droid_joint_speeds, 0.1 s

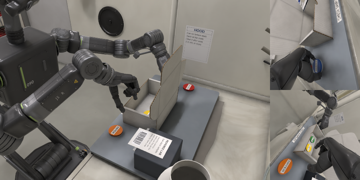R joints 98 24 -62 86 85 -75 -32, 578 -16 1045, 40 -3 -91, 9 100 0, 41, tips 15 8 125, 15 86 125, 6 43 74, -10 40 66, -21 39 60. L joints 71 44 -36 89 64 -78 -36, 632 289 953, 36 25 -90, -57 82 0, 30, tips 15 -14 124, 15 -75 125, 6 -43 71, -10 -40 63, -21 -39 56. Torso joints 204. Base. Camera 879 -537 1542, -38 71 -59, 89 46 -1

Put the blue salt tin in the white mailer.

[-0.16, 0.59, 0.05, 0.50, 0.47, 0.04, -0.44, 0.56, 0.000, 0.000, 0.000, 0.000, 0.000, 0.000, 0.000, 0.000, 0.000, 0.000, 0.000, 0.000, 0.000, 0.000, 0.000, 0.49, -0.16, -0.01, -0.09, 0.05, -0.41, 0.12, 0.85, 0.000, 0.000, 0.000, 0.000, 0.000, 0.000, 0.000, 0.000, 0.000, 0.000, 0.000, 0.000, -0.004, -0.002, -0.011, -0.005, 0.000, 0.000, 0.00]
